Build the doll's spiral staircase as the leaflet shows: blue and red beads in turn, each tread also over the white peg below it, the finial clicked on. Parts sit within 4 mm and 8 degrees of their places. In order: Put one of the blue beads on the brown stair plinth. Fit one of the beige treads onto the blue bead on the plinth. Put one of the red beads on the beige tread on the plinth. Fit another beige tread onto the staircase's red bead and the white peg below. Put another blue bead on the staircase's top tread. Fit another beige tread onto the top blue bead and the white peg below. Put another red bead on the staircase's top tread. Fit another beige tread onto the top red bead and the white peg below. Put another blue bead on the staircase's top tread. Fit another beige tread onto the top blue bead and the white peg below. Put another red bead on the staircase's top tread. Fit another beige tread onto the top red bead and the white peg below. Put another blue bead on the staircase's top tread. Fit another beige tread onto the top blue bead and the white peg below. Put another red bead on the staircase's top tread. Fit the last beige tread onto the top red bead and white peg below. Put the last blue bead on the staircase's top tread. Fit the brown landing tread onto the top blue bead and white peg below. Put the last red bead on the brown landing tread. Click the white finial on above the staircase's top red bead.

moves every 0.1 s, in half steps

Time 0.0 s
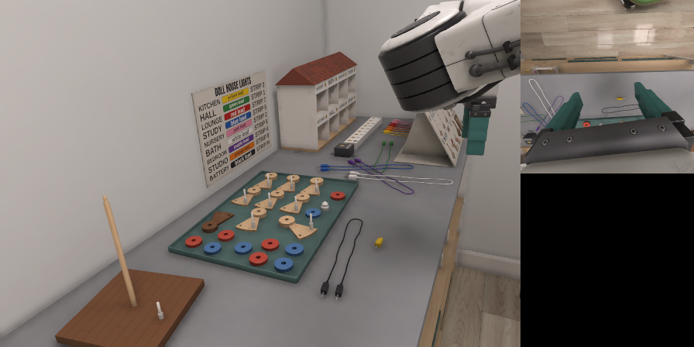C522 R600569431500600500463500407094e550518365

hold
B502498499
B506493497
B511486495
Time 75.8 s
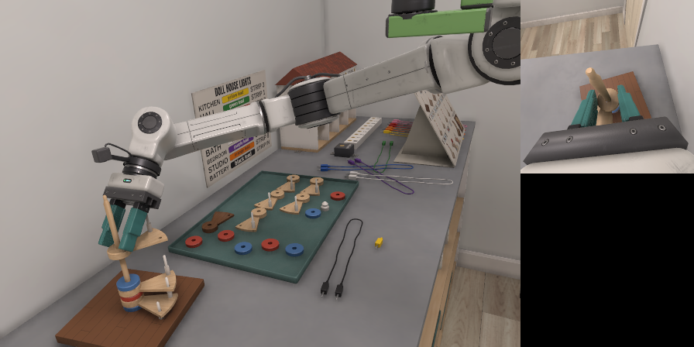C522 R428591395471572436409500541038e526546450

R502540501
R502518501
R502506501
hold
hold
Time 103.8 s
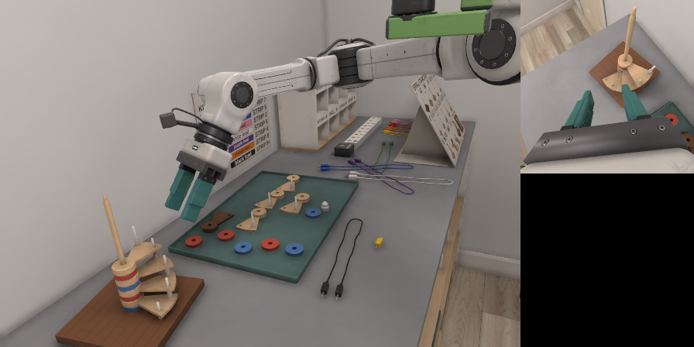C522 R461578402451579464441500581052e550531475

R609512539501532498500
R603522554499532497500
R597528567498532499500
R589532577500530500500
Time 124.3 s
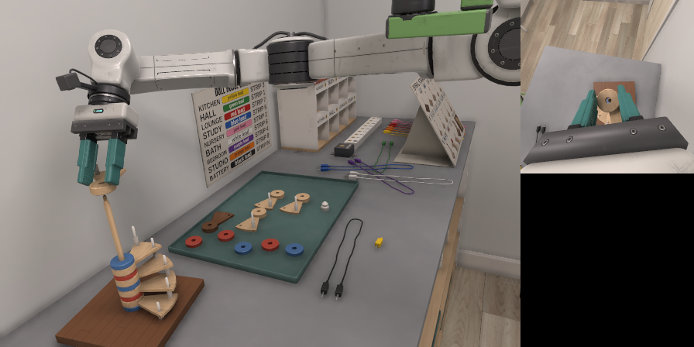C522 R429558395490580440401499515038e515523444

hold
hold
hold
R500512500
R500524500
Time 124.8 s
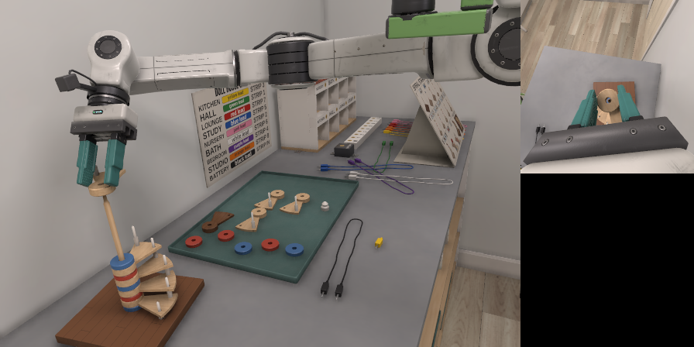C522 R428559395490580440401499515038e515524444

R500532500
R500534500
R500550500
R500566500
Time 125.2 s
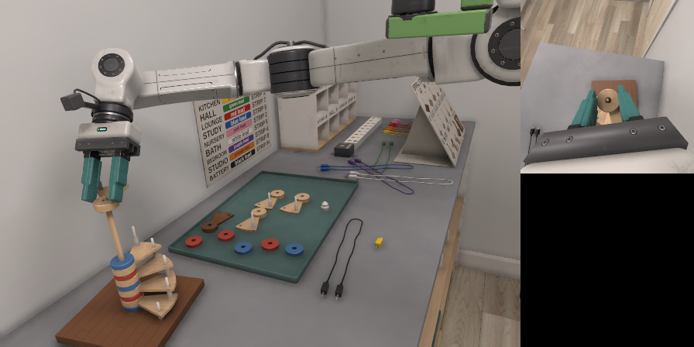C522 R428566395490580440401499515038e515528444

R502576501
R501574503
R501560503
R499540502501500498500
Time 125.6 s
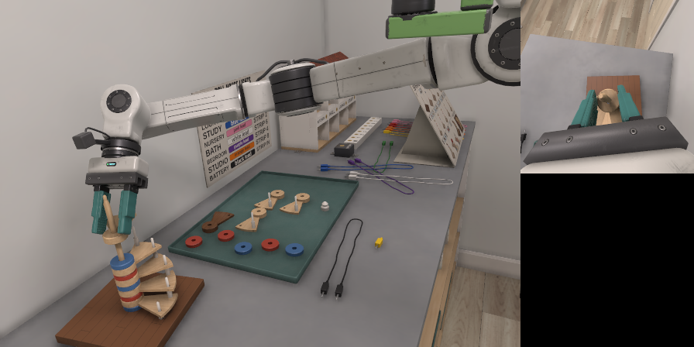C522 R428582395490579440401499515038e516537442

R499518502
hold
hold
R501500503
R501504503
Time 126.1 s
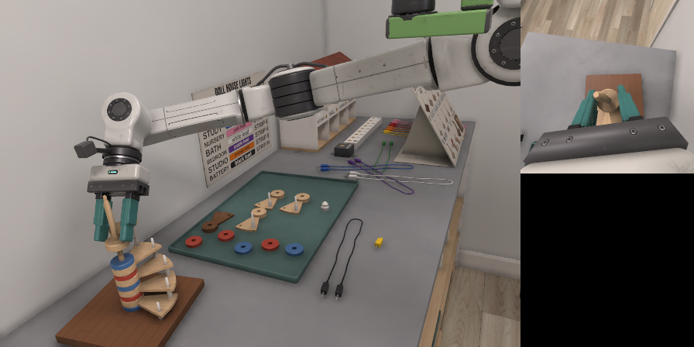C522 R428586395491580440401500515038e516538441

R501508503
R499508502
R499508502
R501510503
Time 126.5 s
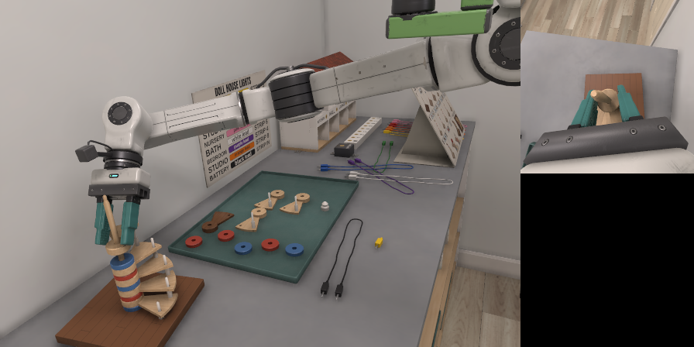C522 R428588395491580440401500515038e516539441

R501510503
R499510502502502501500
R499510502
R500510500
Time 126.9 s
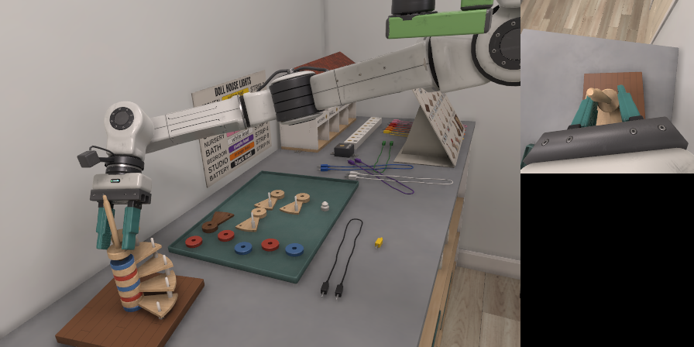C522 R428590395490580440401500516038e516540441

R500510500
R500508500
R500508500500500500514
R500506500
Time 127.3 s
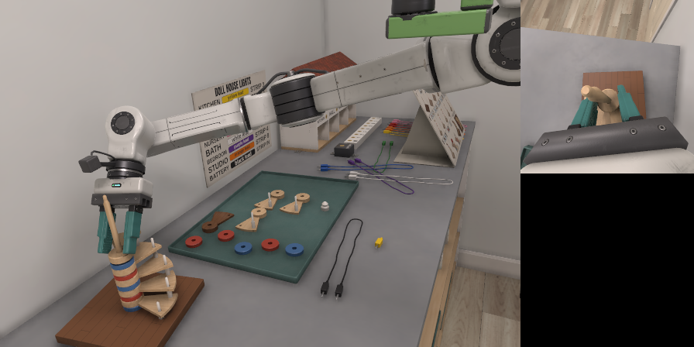C522 R428592395490580441401500516038e516541440

hold
hold
hold
hold
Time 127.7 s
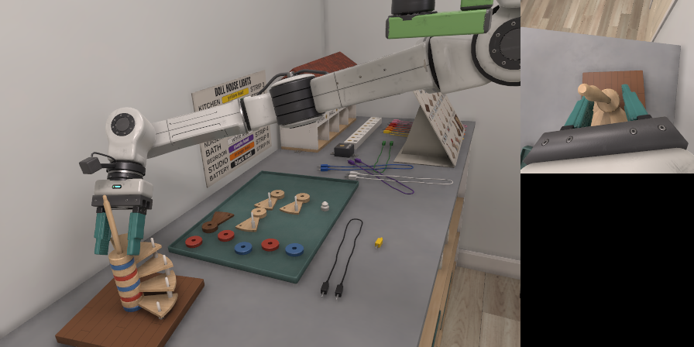C522 R428593395490580440401500516052e516541440

hold
hold
R502480515500502500500
R508460533
R518446560500506500500
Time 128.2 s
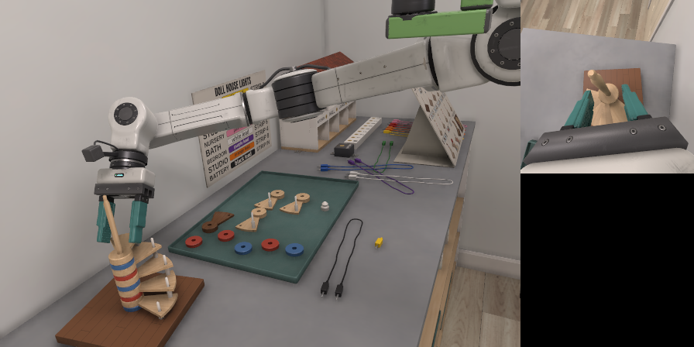C522 R429589398490580441401500517052e517539443

R530448578500514500500
R545464597500524500500
R555488603500530500500
R561514601498534499500
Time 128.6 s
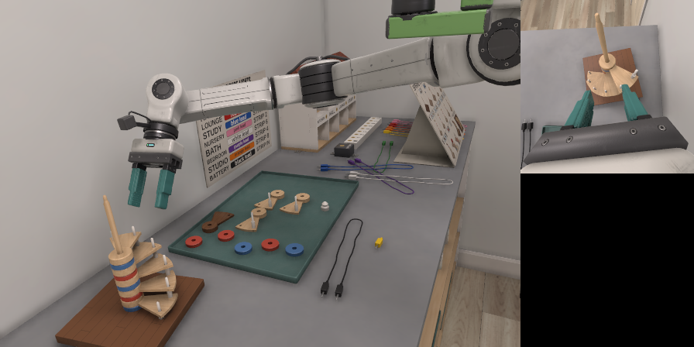C522 R438581418480580443405499532052e532538460

R563530598498536499500
R566542593498538499500
R565550590500538500500
R564558587500536500500
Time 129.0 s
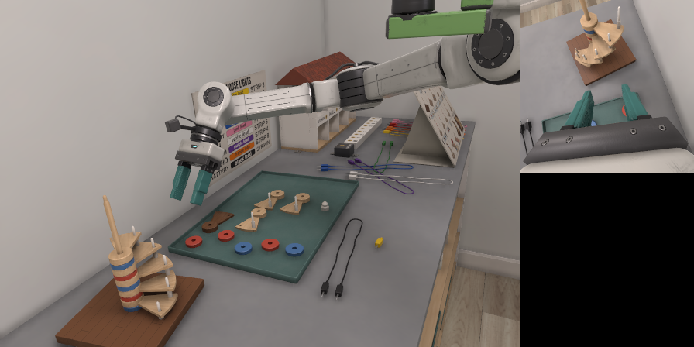C522 R453592440463580452420500560052e555544473

R560562583500534500500
R556564571500530500500
R545560557500524500500
R530552539501514498500
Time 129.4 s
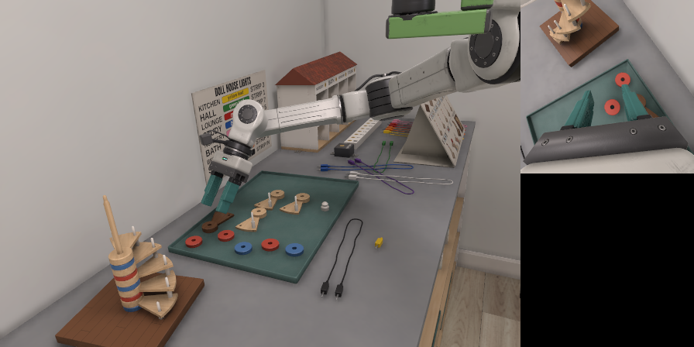C522 R464605455454579460434500575052e573552476

R515538521501508498500
R508522507
hold
hold
hold
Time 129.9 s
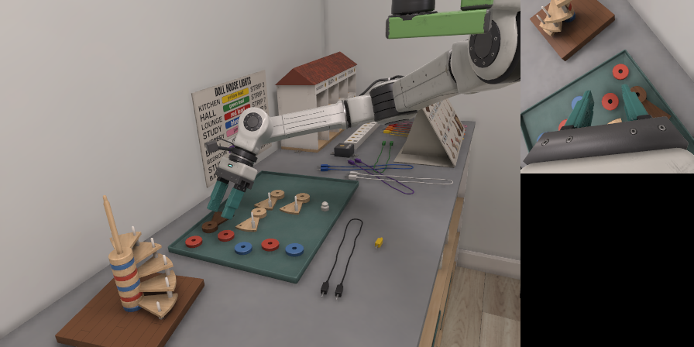C522 R466609456454580462436500577052e575555476

R500498500
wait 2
R500518500
R500538500
R501554498
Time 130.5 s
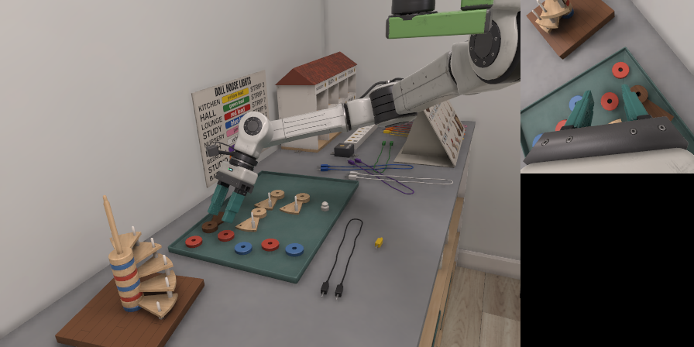C522 R466612456454580462436500577052e575557475

R501558498
R501550498
R500534500
R500516500
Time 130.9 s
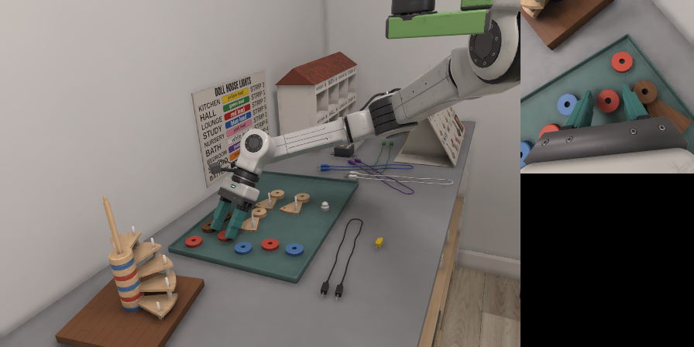C522 R466623456454580461436500577052e574562472

hold
hold
R500500500500500500479
hold
hold
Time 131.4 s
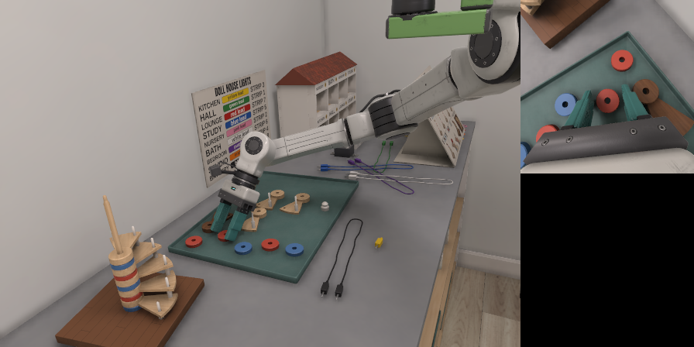C522 R466624456454580461436500577052e574563472

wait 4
R500498500500500500492
hold
hold
hold
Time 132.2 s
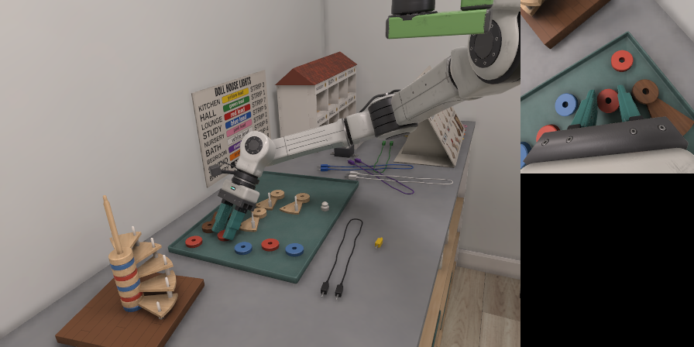C522 R466624456454580461436500577038e574562472

R500474500
R501446498
R497416493500498500500
R492398486
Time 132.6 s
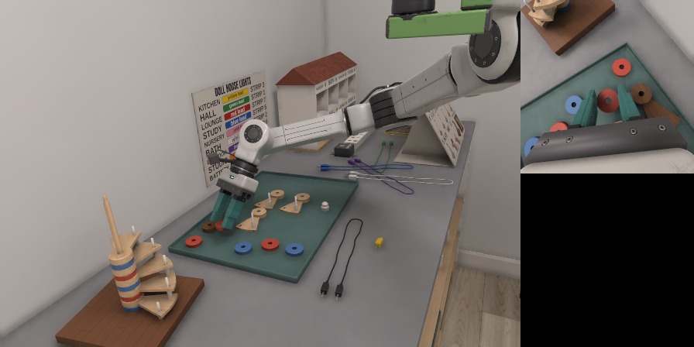C522 R465614456454580461435500576038e574557475

R484388472500494500500
R473388459500490500500
R466392447498486499500
R462396438498486499500
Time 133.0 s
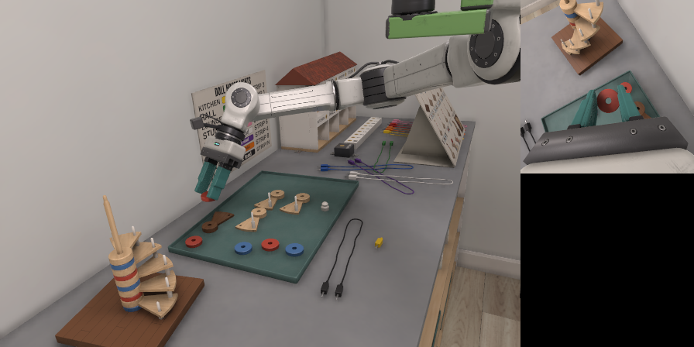C522 R460590447457580458431500572038e568544478

R458404430500486500500
R453412426499486502500
R449418421499486502500
R448426415500486500500
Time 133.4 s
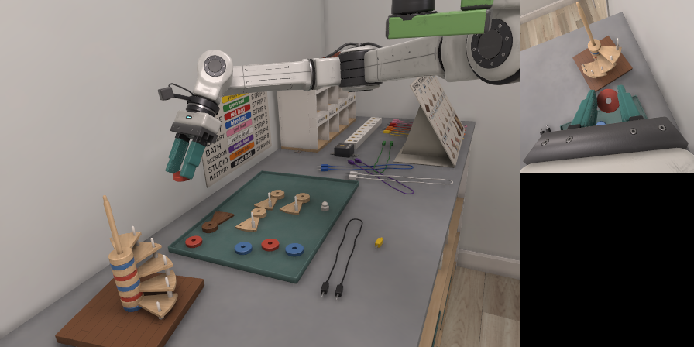C522 R450570432461580454423500564038e553533476

R443436408500486500500
R440448406500486500500
R439462403499488502500
R441478404499492502500
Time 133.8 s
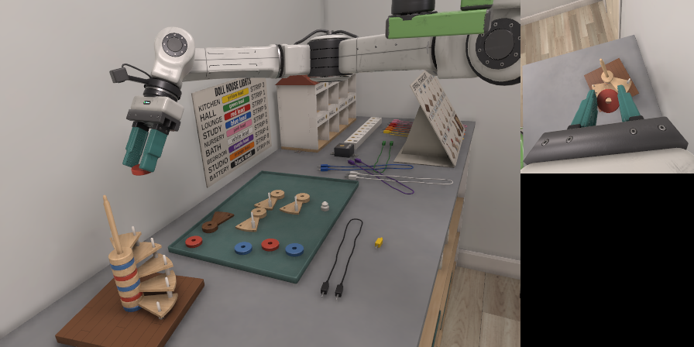C522 R438559411467580450417500556038e535525466

R449494418500496500500
R457504435502496501500
R471508455
R484506472
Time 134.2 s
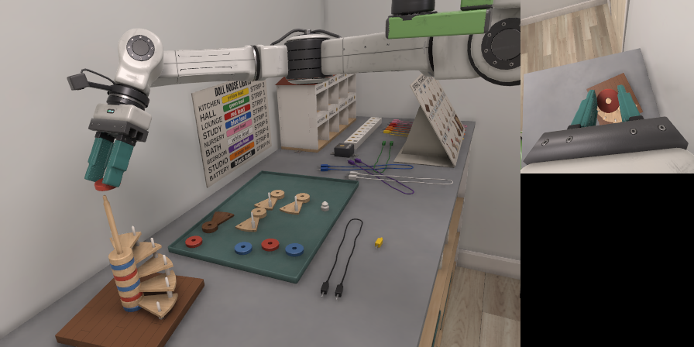C522 R429559398468580449415500553038e524524455

R493504489
hold
hold
hold
hold
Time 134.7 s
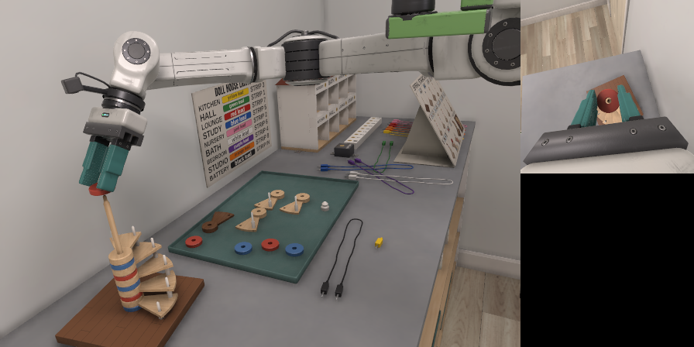C522 R427560395468580449415500553038e523524454

R501512498
R501526498
R501534498
R500538500
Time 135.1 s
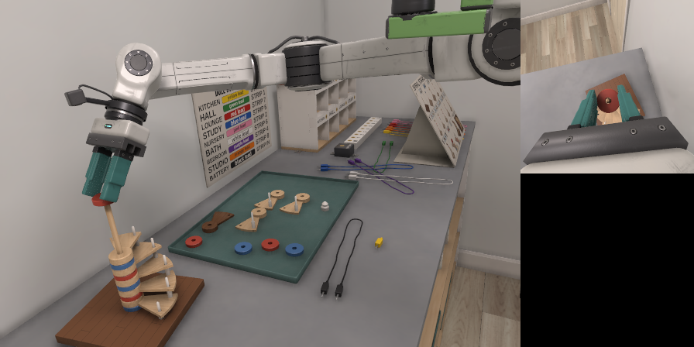C522 R427565395468580449415500553038e523527454

R500556500
R500576500
R500586500
R500584500
